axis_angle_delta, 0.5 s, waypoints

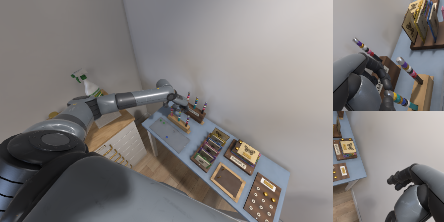R 253 -681 1362, -25 -12 -96, 93 24 -28, 96, tips 17 -13 122, 29 106 123, 6 107 125, -18 107 121. L 574 114 958, 1 2 -100, -43 90 1, 2, tips 17 -33 107, 25 -57 108, 6 -45 64, -13 -42 57. Base. Head 22 53. Camera 118 28 1559, 56 22 -80, 37 -93 0

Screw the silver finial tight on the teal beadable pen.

right position: 0.1 -0.1 0.0; rotation: 0.72 0.69 0.04 0.1; thumb: 0.0 0.0 0.0; index: 0.0 0.0 0.0; middle: 0.0 0.0 0.0; ring: 0.0 0.0 0.0
left position: -0.3 -0.5 0.0; rotation: 0.00 0.01 -1.00 58.0; gripper: 0.0; thumb: 0.1 -0.6 -0.3; index: 0.0 0.7 -0.3; middle: 0.0 0.0 -0.1; ring: 0.0 0.0 0.0
base: 0.0 0.0 0.0
head: -0.1 0.0
